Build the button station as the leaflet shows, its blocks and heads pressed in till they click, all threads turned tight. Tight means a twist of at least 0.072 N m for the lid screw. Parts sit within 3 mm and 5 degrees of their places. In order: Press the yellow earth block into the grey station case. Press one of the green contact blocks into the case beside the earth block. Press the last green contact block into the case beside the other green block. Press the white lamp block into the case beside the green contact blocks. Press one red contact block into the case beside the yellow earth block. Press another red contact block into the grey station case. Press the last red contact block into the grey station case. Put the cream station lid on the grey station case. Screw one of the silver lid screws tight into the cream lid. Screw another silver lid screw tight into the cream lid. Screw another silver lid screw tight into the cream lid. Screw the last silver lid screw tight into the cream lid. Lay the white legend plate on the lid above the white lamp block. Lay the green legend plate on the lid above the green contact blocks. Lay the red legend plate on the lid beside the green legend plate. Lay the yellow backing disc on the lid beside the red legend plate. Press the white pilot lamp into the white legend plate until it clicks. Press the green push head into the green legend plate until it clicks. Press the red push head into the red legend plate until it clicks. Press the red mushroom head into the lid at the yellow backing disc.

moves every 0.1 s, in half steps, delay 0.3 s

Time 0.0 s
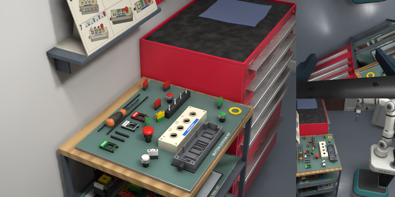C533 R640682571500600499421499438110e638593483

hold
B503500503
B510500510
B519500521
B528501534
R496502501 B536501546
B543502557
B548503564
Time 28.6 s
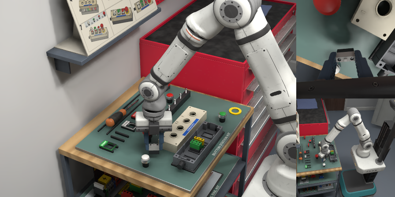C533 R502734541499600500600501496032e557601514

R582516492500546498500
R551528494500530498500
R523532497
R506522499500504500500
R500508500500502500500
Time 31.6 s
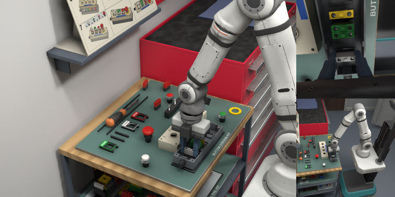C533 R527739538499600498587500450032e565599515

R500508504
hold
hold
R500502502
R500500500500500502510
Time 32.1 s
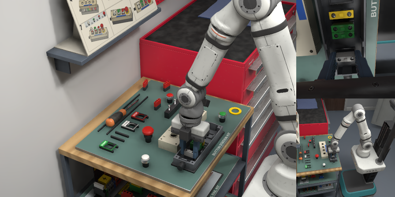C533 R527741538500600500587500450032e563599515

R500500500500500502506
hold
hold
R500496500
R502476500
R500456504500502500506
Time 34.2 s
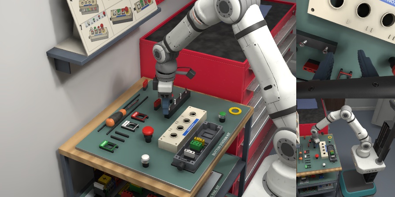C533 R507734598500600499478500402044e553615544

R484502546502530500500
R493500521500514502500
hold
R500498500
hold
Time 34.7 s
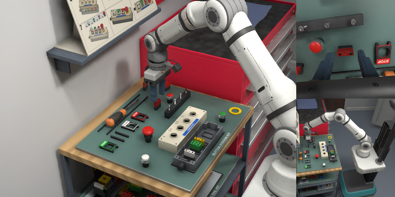C533 R501735614500600500445500416044e550625553

R500502500
R498516500
R496530498502498498500
R496534498
R500528498500500500460
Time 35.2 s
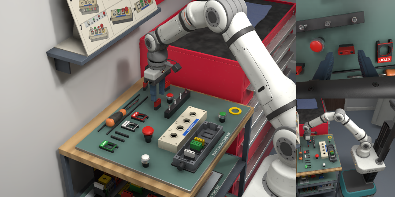C533 R501736615500600500445500416044e549626554

R502514502500500500460
R500504502500500500460
R498500500500500500464
hold
hold
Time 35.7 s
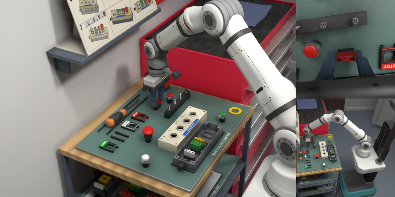C533 R501742614500600501446501416033e548628555

R502496498
R502478498502500502500
R502454498503500506500
R507436493505504509500
R514432482505514511500
R532454456501534508500
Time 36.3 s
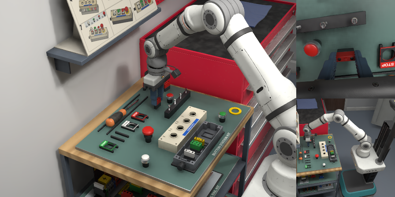C533 R501737614498600502446501416032e549625553

R547480431498554504500
R557498414494566499500
R562502409492570499500
R564504407494572499500
R564504409494574499500
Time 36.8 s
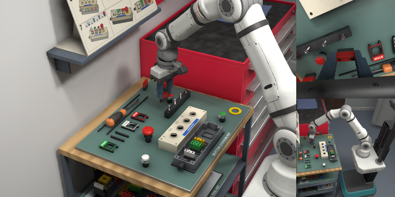C533 R510728601495600504419498441032e559611541

R562504409494574499500
R564504409494572497500
R564502407494572497500
R560504409494572497500
R550516424496560498500
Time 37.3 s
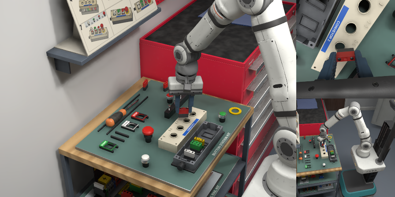C533 R527729576498600502400497504032e569601527

R539528444496544498500
R522536470498526500500
R507534491
R500522498
hold
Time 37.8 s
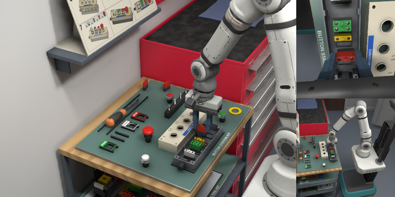C533 R539734559500600500413500550032e573597520

R500500500500500500500
hold
hold
hold
R498506502
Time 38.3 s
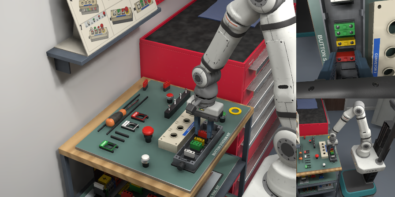C533 R539737558500600500414500551032e571598522

R498512504
R498516502
R500514500
R500514500
R500516500
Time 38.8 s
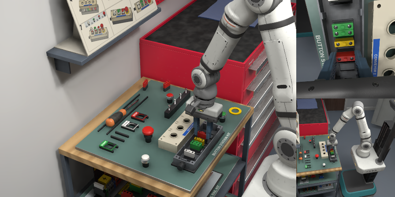C533 R539739559500600500414500550032e570599524

R500522500
R500528502
R500530502
R500526500
R500512500
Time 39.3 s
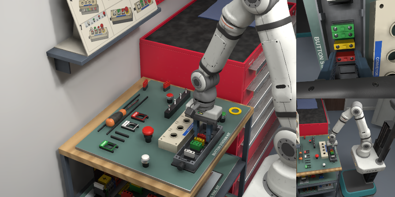C533 R539741559500600500414500550032e568600526

R500496500
R500492500
hold
hold
hold
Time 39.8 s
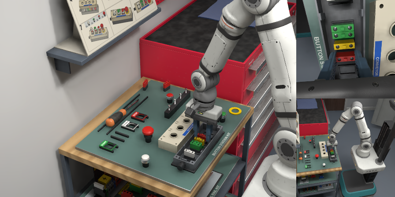C533 R539740559500600500414500550032e569600525

R500500500
R500504500500500500510
R500504500498500500506
hold
hold
R500496500
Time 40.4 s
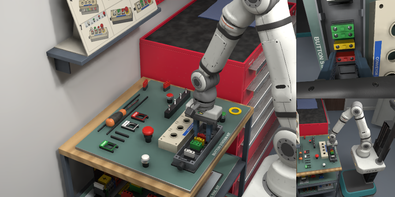C533 R539741559500600500414500550036e569600525

R500476500
R500456504502498500506
R495456522502490500500
R486468545502478500500
R477486576504464500500
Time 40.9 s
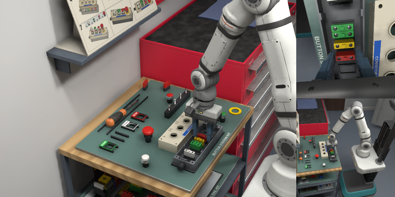C533 R539737559500600499414500550038e572598522

R470498595506454501500
R467504605506450501500
R467504607506448501500
R467504605508448501500
R467502607508448501500
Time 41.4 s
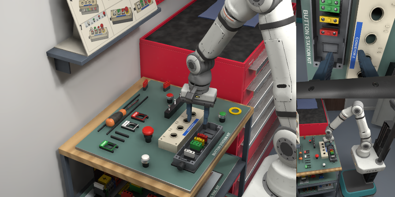C533 R533732576499600503403498523044e569602530

R467502607508448499500
R467504607510448499500
R467504605510448499500
R467504605508448499500
R467504605508448497500
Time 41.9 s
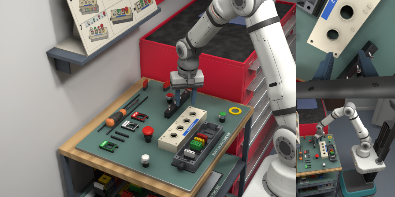C533 R524733605496600507403498475044e563612545

R467504607510448497500
R467502603510448497500
R470502595510452497500
R477502574508464497500
R486502547506478499500
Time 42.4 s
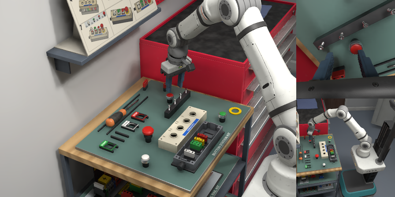C533 R515734633493599512426503433044e558627560

R493500521504490500500
R497498506502496500500
hold
hold
R500506500491508495500
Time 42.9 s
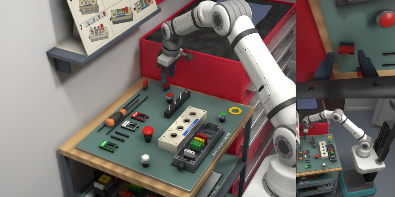C533 R511735647491598515444508417044e556634566

R498512502481514492500
R496518503477514489500
R498520502481510490500
R500526500489506495500
R500528500496502498460
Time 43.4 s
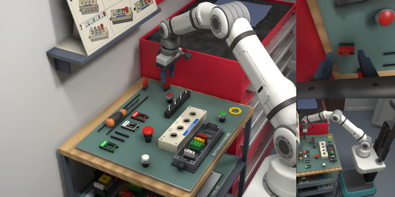C533 R510737648496600507440503420044e554642570

R500518500500500500460
R500504498502500500460
R500500498500500500464
R500498500500500500500
hold
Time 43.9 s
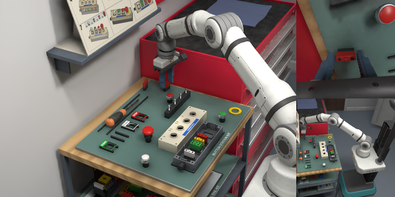C533 R510742648500600500437500422034e552647573

R500496500
R502478498504500502500
R503458494509502505500
R511438475517512510500
R522434452518522514500
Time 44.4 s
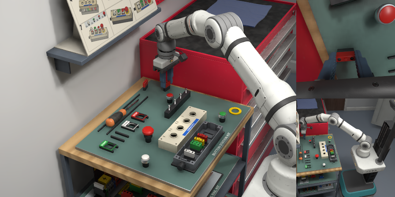C533 R510742648500600500437500422032e552646572

R533452426511534511500
R540478408499546506500
R541498400494550503500
R545502399490552503500
R545502399490552503500
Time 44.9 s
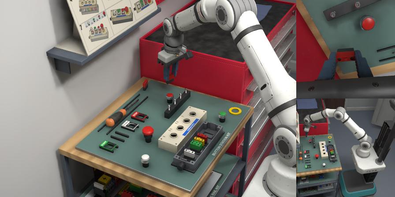C533 R515728636493599513423503437032e560622556

R543502398490552503500
R543502398490552501500
R545502399490552501500
R544502401492552499500
R542502400492552499500
